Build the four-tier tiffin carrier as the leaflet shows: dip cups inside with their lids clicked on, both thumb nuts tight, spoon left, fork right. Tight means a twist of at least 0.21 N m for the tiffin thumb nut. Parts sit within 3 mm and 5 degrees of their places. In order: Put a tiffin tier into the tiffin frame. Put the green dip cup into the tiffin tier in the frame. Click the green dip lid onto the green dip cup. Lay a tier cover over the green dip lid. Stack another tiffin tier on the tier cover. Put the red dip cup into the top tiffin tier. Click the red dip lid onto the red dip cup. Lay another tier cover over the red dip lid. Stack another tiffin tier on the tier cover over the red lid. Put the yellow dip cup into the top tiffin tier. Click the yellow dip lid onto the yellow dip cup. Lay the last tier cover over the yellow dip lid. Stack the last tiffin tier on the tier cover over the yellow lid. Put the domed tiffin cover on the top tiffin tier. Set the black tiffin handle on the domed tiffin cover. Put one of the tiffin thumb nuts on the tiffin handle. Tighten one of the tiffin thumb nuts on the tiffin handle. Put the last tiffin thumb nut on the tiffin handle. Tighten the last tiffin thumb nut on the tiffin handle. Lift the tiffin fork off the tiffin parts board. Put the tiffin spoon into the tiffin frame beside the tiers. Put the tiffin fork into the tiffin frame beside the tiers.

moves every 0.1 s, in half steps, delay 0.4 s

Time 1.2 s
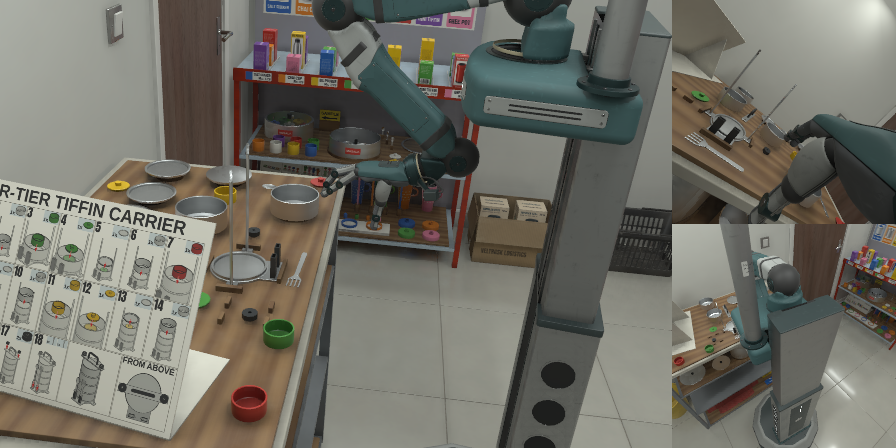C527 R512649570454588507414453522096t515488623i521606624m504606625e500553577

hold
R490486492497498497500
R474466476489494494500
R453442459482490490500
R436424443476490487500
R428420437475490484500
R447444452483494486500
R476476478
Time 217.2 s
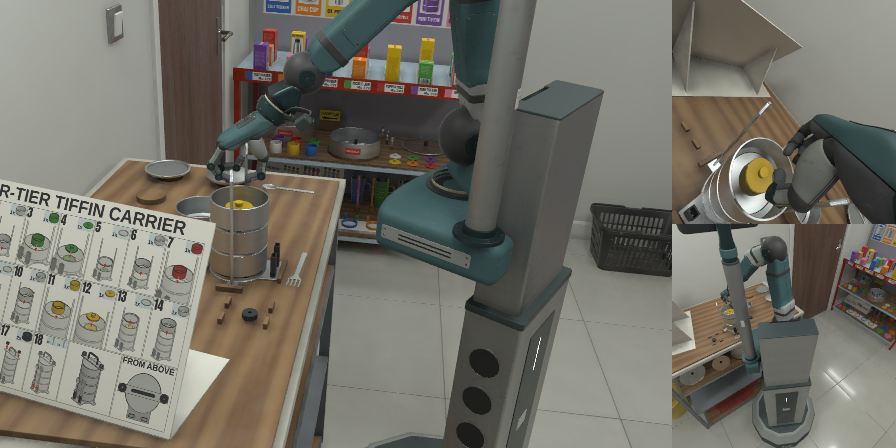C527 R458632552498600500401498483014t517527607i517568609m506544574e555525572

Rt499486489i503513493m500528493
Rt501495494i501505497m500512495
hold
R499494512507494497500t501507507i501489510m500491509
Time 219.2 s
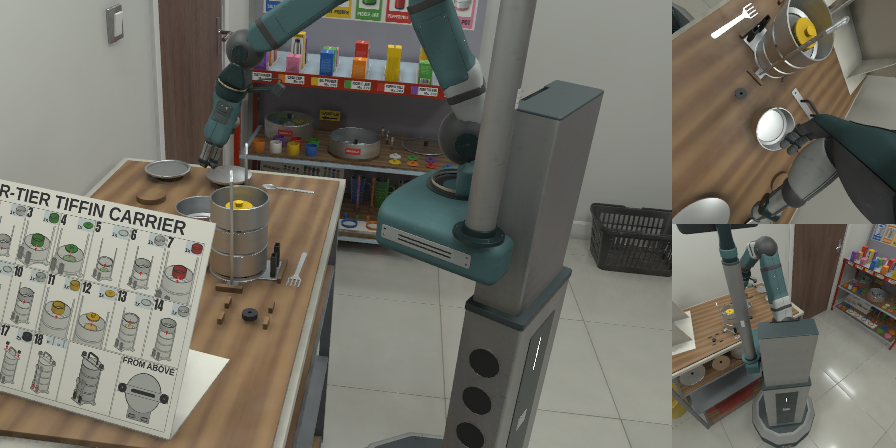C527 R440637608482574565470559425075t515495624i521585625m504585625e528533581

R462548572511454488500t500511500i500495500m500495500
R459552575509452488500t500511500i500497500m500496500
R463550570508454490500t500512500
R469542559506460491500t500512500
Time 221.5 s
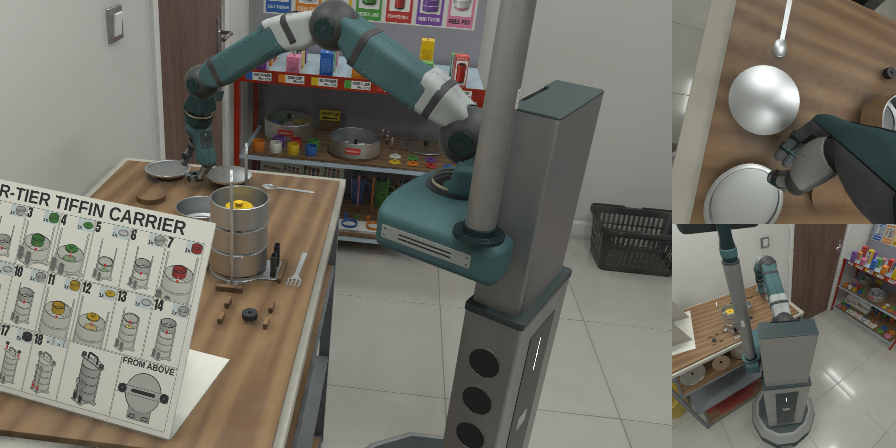C527 R415667650444571543553570453016t515531624i521562625m504562625e498569605

Rm500502501
Rt500506500i500496500m500498501
hold
Ri500496500m500497501
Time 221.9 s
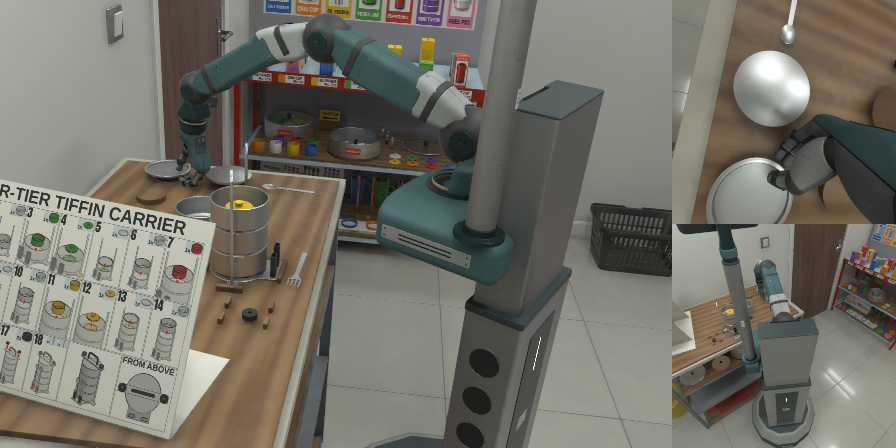C527 R411671652444571543553570453015t515531624i521562625m504560624e495575607

Rt500505500i500496500m500496501
R500500502t500500499i500496500m500496500
Rt500499500i500496500m500495500
Rt500499500i500495500m500499500
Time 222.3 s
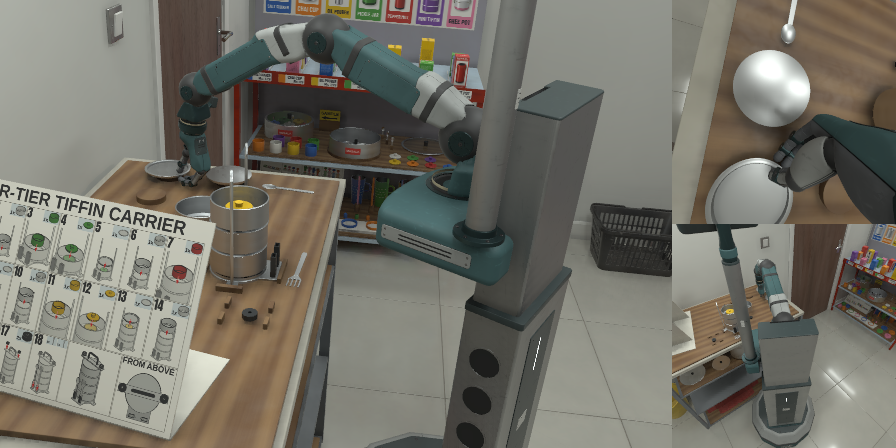C527 R411671652444571543553570453007t515536625i521558625m504557625e495575607

Ri500495500
Rt501507498i500498499m500498499
Rt501513496i499495497m500496498
Rt502517494i499493496m500495497
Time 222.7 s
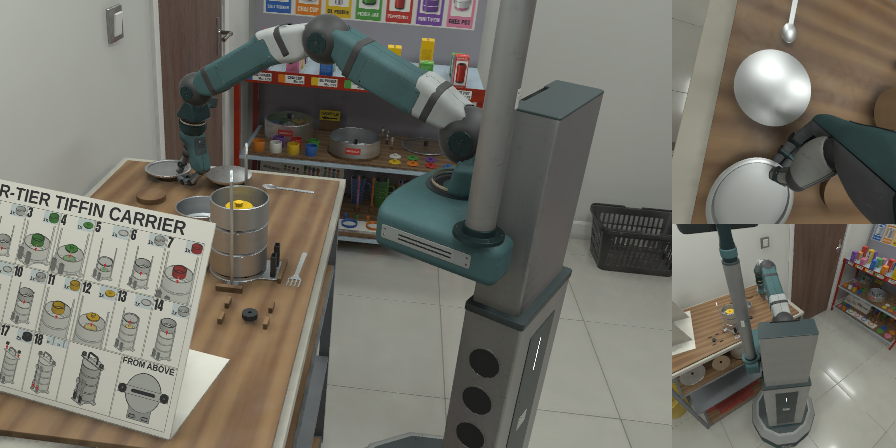C527 R411671652444571543553570453004t515535625i521554625m504554626e495575607

Ri499492496
Ri499491497m500494498
Ri499491496
hold
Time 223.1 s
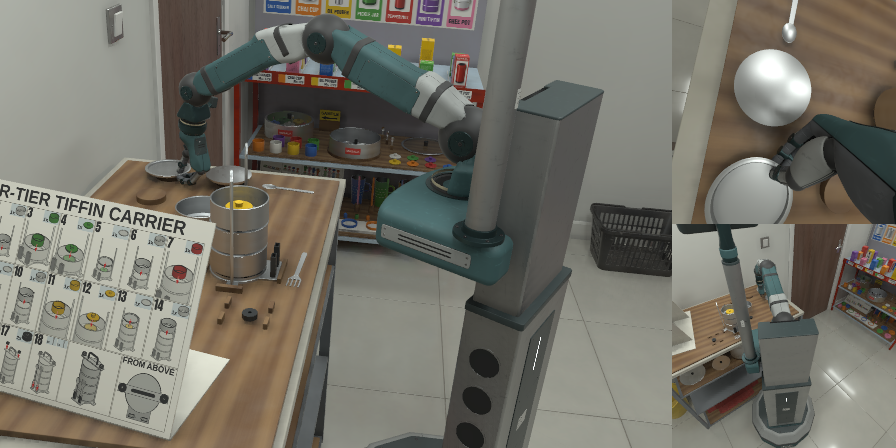C527 R411671652444571543553570453000t515537624i521553625m504553625e495575607

hold
R500492500
R500482498
R503466497502500502500
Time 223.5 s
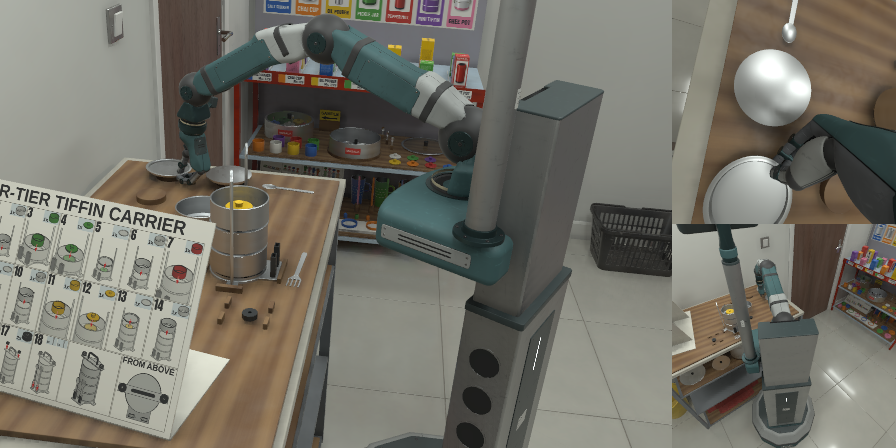C527 R411671652444571543553570453000t515538624i520552625m504552625e495575607

R506450489
R516430473502498502500
R526414456501496504500
R532408446503496505500
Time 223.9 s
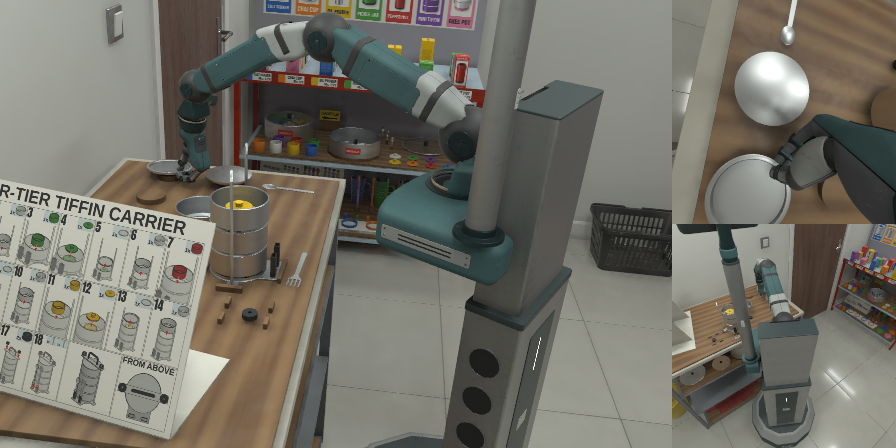C527 R411669652444571543553570453000t515538624i520552625m504552625e495574607

R535410440501496504500t500515495m501495497
R539414435501496504500
R539416431501496504500
R542418429501496504500
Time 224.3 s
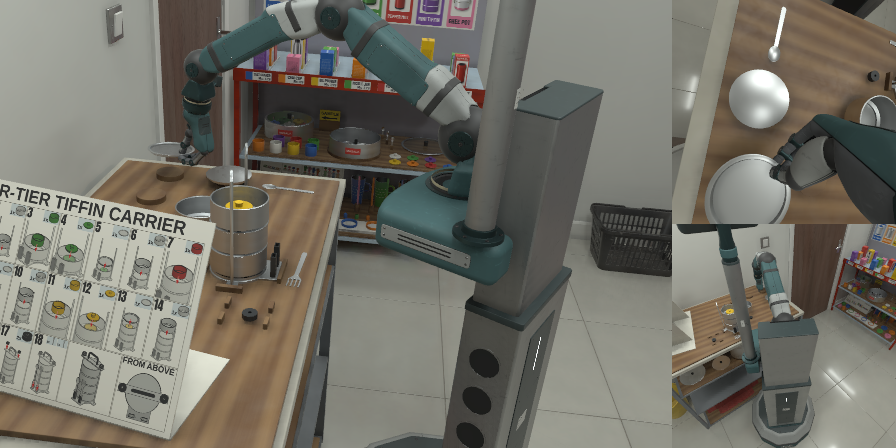C527 R416652644441568543552573455000t515538624i520552625m504552625e504557600

R542422429499496504500
R544424428500494502500
R545426426500494502500
R545428424500494502500
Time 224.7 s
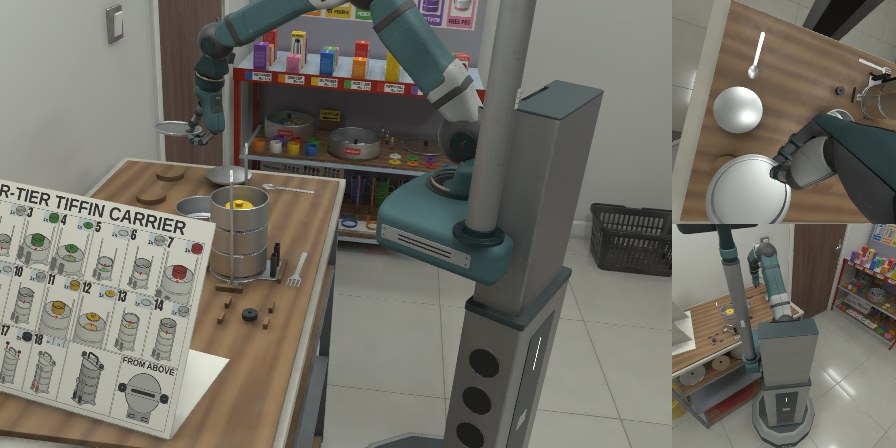C527 R423636632437566541550575457000t515538624i520552625m505552625e513545594

R547430424498494502500
R547432422498492502500
R550434421498492500500
R551436417498490500500
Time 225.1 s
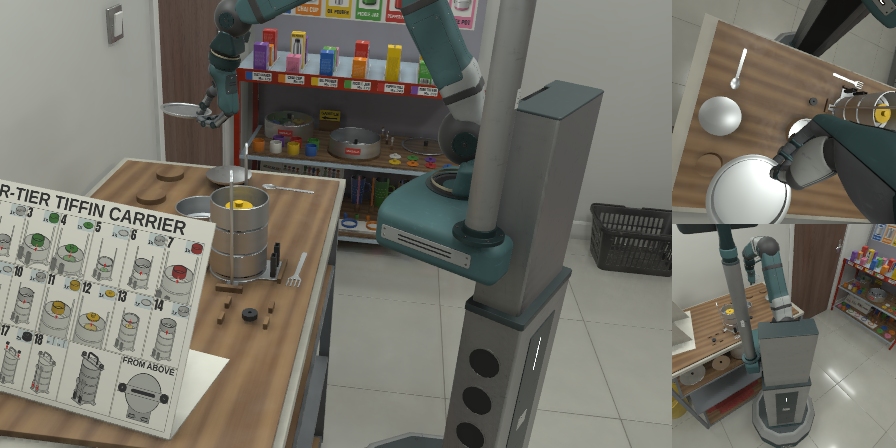C527 R433619615433564538550576459000t515538624i520552625m505552625e532532583

R551440417498490500500
R553444415498488498500
R555448414498486498500
R556452410499484496500
